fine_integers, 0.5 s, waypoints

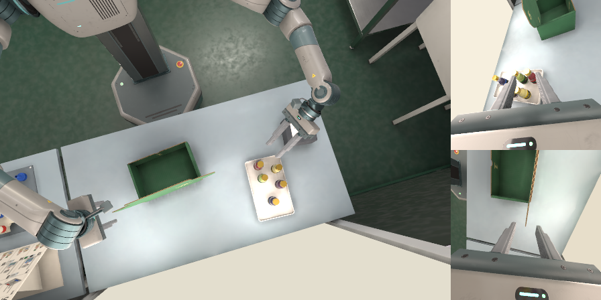R 739 -172 259, -6 0 -100, 100 3 -6, 50. L 718 422 167, 36 -69 -63, -92 -17 -35, 49. Base. Camera 798 203 1132, -14 5 -99, 34 94 0
73857,-17175,25892,-21637,-22221,614,5017,71788,42202,16686,18705,-18305,11941,4917,0,0,0

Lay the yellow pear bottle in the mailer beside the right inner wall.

73946,-17086,25837,-21626,-22274,601,5017,76078,46756,14321,19816,-11194,12680,4918,4,-4,3
